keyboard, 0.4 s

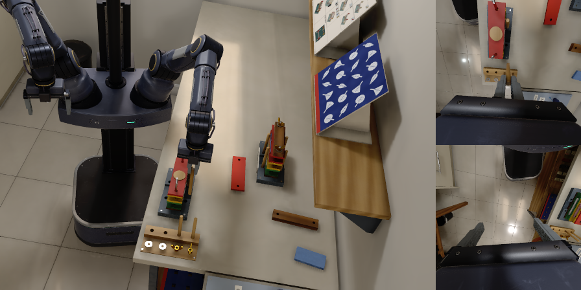R -416 1153 1183, 0 100 0, 99 0 15, 110. L 75 1250 1059, 0 100 -1, 99 -1 -12, 11. Base. Camera 1535, 9 72 68, 99 -13 0

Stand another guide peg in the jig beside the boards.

L> a8 f42 w49 x11
